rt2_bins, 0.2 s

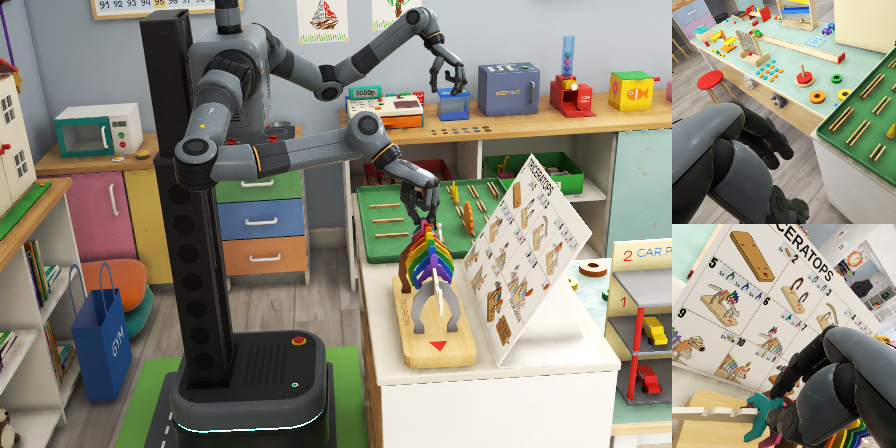R 490 -503 177, 7 -18 -98, 92 -36 13, 1, tips 16 33 123, 24 55 124, 6 45 64, -13 42 57. L 633 275 255, -22 -24 -95, -92 36 12, 42, tips 17 -17 124, 26 -76 125, 6 -76 124, -13 -40 66. Base. Camera 344 -1961 814, -2 92 -40, 100 0 -6

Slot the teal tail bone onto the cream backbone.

0 128 128 122 128 128 128 255 128 128 128 128 128 128 128 128 128 128 128 128 128 128 128 128 128 128 143 128 128 128 128 128 128 128 128 128 128 128 128 128 128 128
